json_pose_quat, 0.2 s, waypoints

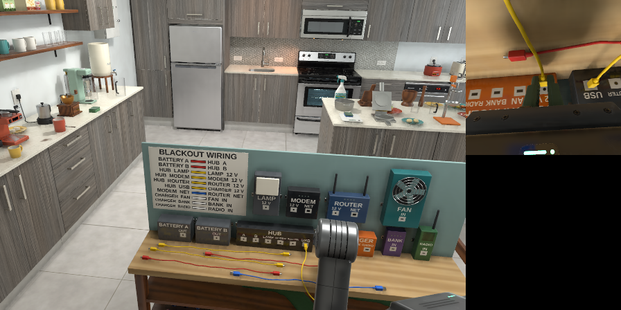R 568 -405 50, 58 -32 -75, 48 88 0, 12. Base. Camera -347 409 983, 85 -35 -40, -37 -93 2
{"arm": {"position": [0.568, -0.405, 0.050], "rotation": [0.342, 0.233, 0.906, -0.089], "gripper": 0.012}, "base": [0.000, 0.000, 0.000]}

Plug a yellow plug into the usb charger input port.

{"arm": {"position": [0.584, -0.416, 0.050], "rotation": [0.345, 0.234, 0.905, -0.089], "gripper": 0.000}}
